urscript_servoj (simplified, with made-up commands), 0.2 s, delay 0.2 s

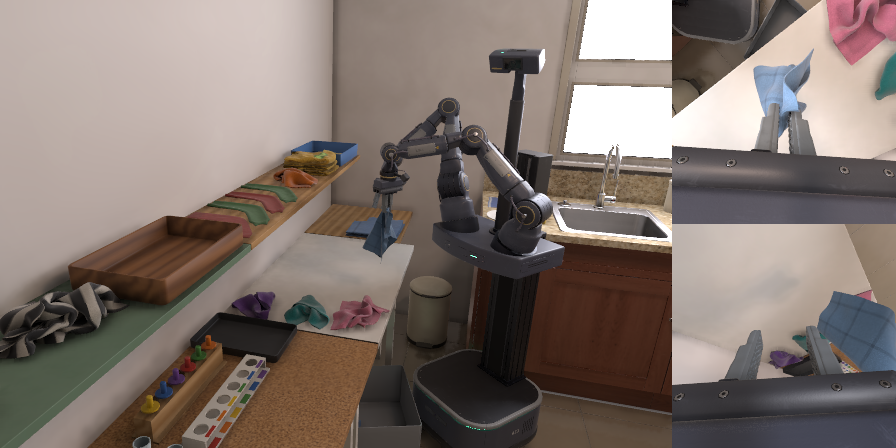R joints -28 -16 -68 130 -7 30 -49, 310 -386 1037, 45 16 -88, -15 98 10, 45. L joints -75 68 -54 63 34 81 -57, 412 -196 1092, 0 0 -100, 100 6 0, 9. Torso joints 593. Base. Camera 1540 1276 1670, -49 -81 -33, -86 52 1
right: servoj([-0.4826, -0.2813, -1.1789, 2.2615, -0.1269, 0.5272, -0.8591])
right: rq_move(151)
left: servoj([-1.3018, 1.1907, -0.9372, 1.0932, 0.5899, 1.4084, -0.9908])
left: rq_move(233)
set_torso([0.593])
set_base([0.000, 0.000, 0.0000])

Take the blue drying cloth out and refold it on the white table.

right: servoj([-0.8291, -0.5555, -1.5876, 2.2406, -0.1706, 0.5147, -1.1906])
right: rq_move(144)
left: servoj([-1.3015, 1.1891, -0.9362, 1.0965, 0.5914, 1.4048, -0.9940])
left: rq_move(244)
set_base([0.000, 0.000, 0.0006])
